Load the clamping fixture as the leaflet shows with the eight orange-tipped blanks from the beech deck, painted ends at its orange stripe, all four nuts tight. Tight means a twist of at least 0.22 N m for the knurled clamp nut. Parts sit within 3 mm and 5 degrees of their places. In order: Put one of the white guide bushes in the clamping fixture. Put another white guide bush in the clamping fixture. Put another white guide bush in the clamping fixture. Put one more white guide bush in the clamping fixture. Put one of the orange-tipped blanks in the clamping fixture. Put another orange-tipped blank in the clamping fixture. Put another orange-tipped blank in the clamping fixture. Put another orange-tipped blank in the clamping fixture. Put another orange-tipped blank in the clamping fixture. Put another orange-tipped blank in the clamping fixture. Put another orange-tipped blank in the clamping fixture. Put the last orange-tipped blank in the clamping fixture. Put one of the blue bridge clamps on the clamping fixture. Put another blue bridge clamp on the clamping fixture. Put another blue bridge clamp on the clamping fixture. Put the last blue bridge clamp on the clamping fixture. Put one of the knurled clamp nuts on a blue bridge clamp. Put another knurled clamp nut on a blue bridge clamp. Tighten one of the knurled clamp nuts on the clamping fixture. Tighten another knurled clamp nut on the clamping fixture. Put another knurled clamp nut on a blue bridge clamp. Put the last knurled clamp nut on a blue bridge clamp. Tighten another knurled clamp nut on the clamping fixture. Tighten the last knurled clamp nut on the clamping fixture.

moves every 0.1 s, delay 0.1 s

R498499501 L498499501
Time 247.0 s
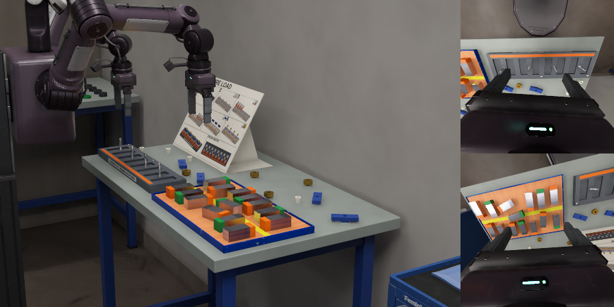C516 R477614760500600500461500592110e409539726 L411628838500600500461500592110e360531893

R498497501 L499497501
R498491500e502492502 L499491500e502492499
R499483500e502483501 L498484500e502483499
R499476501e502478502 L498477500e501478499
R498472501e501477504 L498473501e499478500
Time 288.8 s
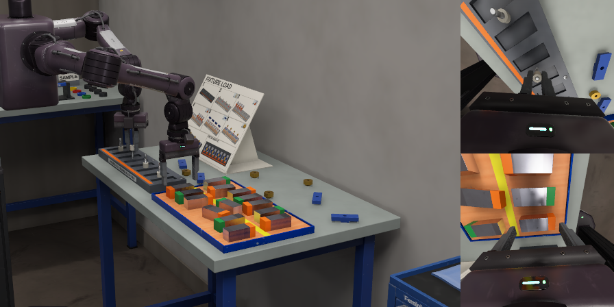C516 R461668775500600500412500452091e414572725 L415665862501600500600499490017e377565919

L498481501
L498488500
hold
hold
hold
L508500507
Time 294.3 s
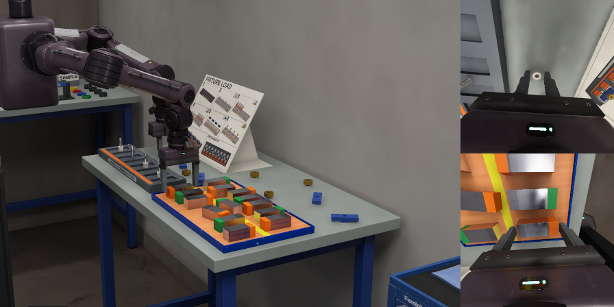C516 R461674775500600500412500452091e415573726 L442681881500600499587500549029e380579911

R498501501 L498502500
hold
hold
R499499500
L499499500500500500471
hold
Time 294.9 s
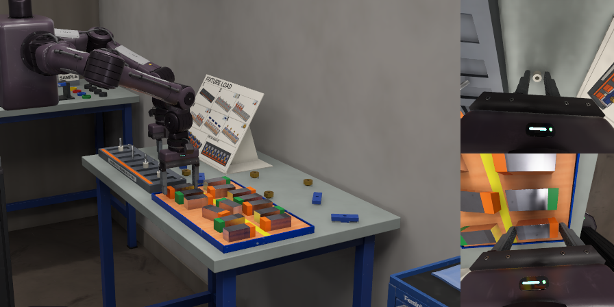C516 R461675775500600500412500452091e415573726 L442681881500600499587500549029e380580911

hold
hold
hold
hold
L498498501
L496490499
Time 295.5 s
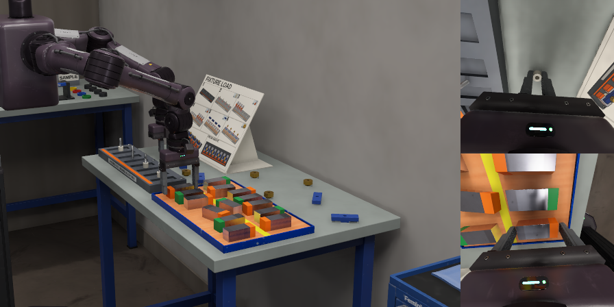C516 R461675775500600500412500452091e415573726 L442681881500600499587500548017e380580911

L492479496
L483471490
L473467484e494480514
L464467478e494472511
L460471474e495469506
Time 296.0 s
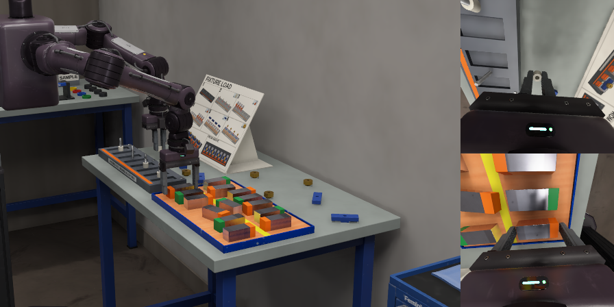C516 R461675775500600500412500452091e415572726 L433668875501600499587500549017e377569918

L460477474e496476503
L464483477e497487502
L474492483e500496499
L483501490e502500496
L492502495e502502497
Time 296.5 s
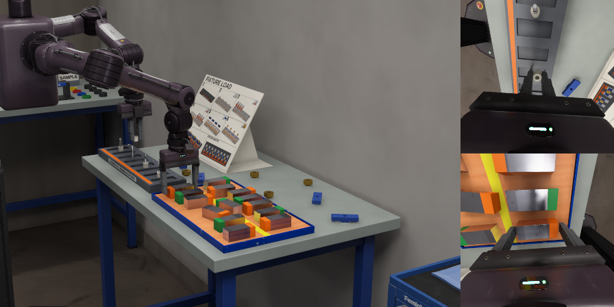C516 R461675775500600500412500452091e415573726 L416659864500600500587500549017e375562920

hold
L498500500
hold
hold
L499502500
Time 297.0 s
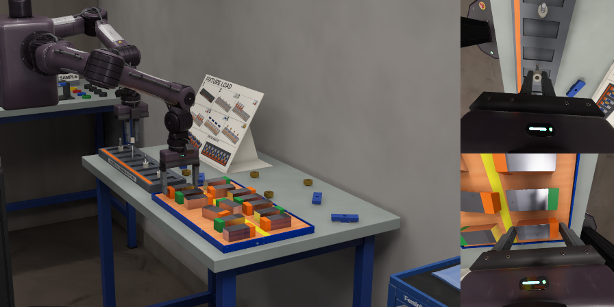C516 R461675775500600500412500452091e415573726 L415660863500600499587500549017e376562920

L499505500501500499500
L498506501
L498507501
L498509501
L499511500
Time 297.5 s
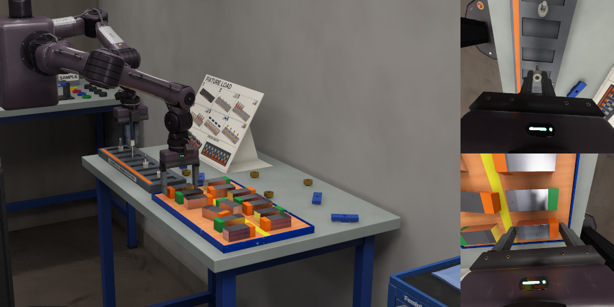C516 R461675775500600500412500452091e415573726 L415662863501600500587499548017e376564919

L499515500
L498519500
L498518500
L499514501
L499510501
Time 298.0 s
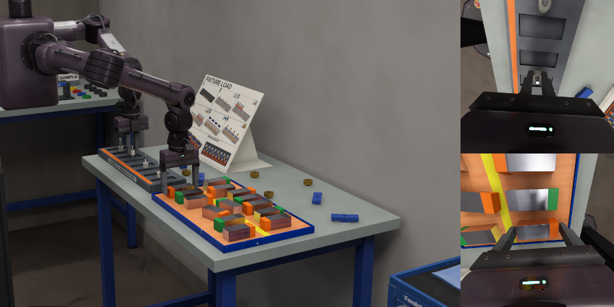C516 R461675775500600500412500452091e415573726 L415671862500600500587499549017e377569918

L499505500
L498502500
hold
hold
R499499500500500500478 L498500501500500500512
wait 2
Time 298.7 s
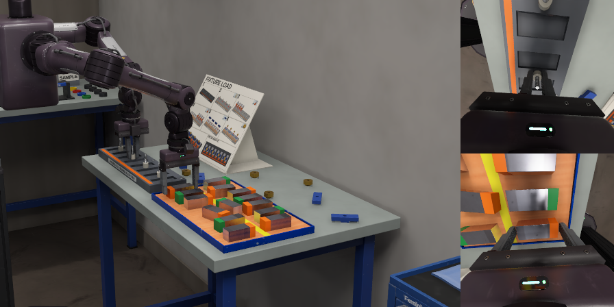C516 R461675775500600500412500452091e415573726 L415674862501600500587499548017e378571917

R498499501
hold
L499499500
R499492501 L496498505
R498481501 L490496515499500500500
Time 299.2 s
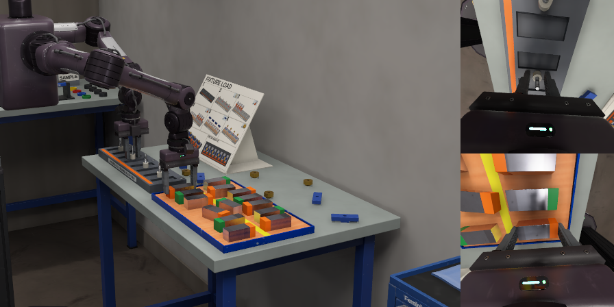C516 R461675775500600500412500452080e415573726 L414674863501600500587499548029e377571918

R495469508 L483492529e484490524
R488460519e500493501 L476489542
R481462533e508490509 L471488550
R475475546e518490516 L469488554
R471487553e525489525 L470488555
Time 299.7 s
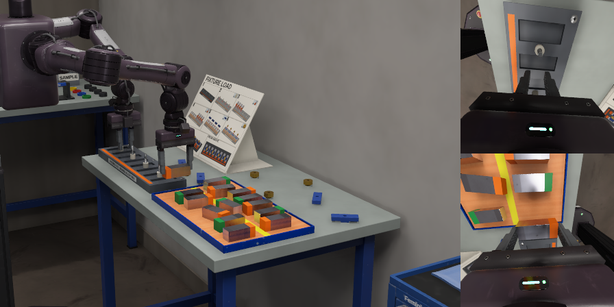C516 R456658785501600500412501452080e417569728 L403670883501600499587500549029e361564938

R469495555 L470487554
R469498555 L469488554
R468499555 L469488554
R468498556e529491550 L469487554e446493517
R468499556e526486558 L469487554
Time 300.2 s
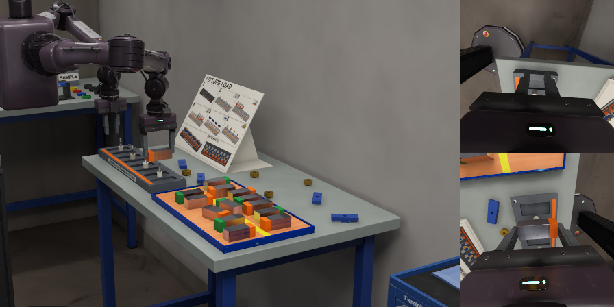C516 R439656816500600500412500452080e433564750 L387663913501600499587500548029e330559953

R469499556e521485563 L470488552
R469498556e515491564 L471490550
R469498555e509495565 L476494541501500501500
R469499555e502491567 L483500528
R470499554e496493566 L490502515
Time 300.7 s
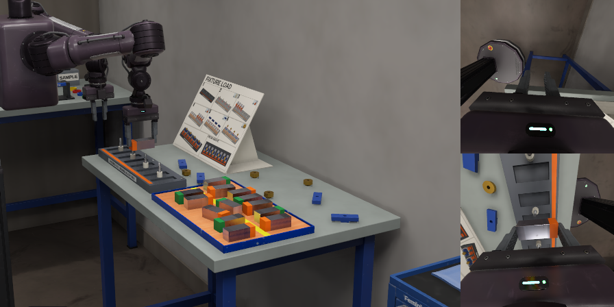C516 R422656847500600499412500452080e440558786 L372658939501600499588500548029e305561956

R471499553e491500562 L496501506
R470499554e487504559
R469499554e482505557 L500499498
R470499552
R472499548e473500549
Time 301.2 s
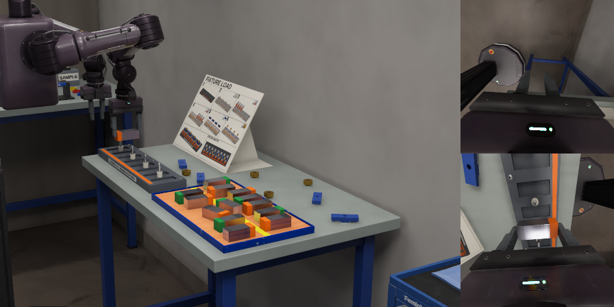C516 R406657878500600499412500452080e431560818 L371659942500600500588500548029e304562956

R477499539e473494540
R485500527e480496526
R493501514
R498500503
hold
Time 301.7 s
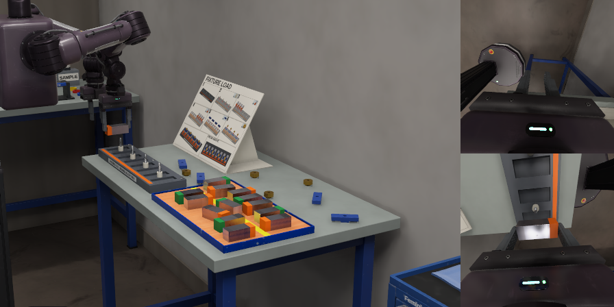C516 R397657894500600500412500452080e422558831 L371659942500600500588500548029e304562956

hold
hold
hold
hold
R500499497 L500499498
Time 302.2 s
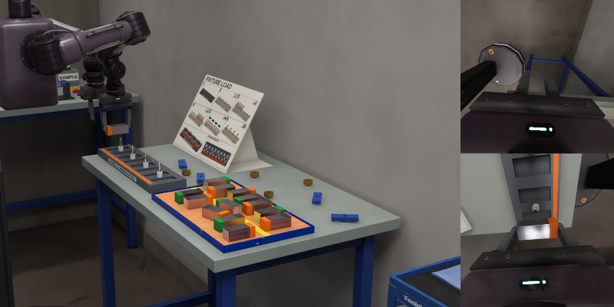C516 R397657894500600500412500452080e422558831 L371659942500600500588500548029e304562956

L501499497
hold
hold
hold
R499509499502500502500
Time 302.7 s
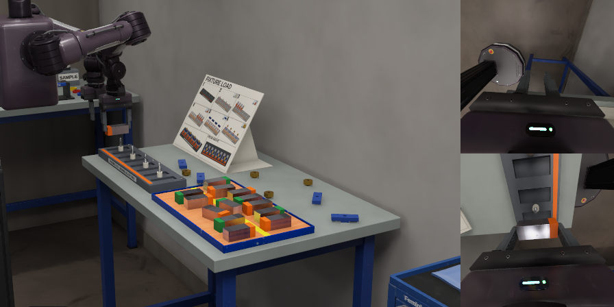C516 R397657894500600500412500452080e422559831 L371659941500600500588500548029e304562956

R499520499503500503500
R500524498504500504500
R500522499504500505500
R499517499503500504500
R499512498502500503500
